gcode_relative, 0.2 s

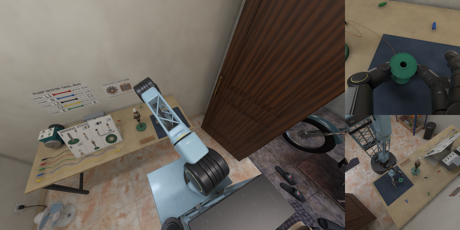R 771 -27 51, 78 10 -62, 13 -99 0, 20, tips 0 -23 175, 30 94 177, 0 20 178, -30 103 173. Base. Camera 9 172 1092, 57 -26 -78, -42 -91 0

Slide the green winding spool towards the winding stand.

G91 G1 X-4.2 Y1.5 Z-0.2 A0.0 B0.0 C0.0 S5.1
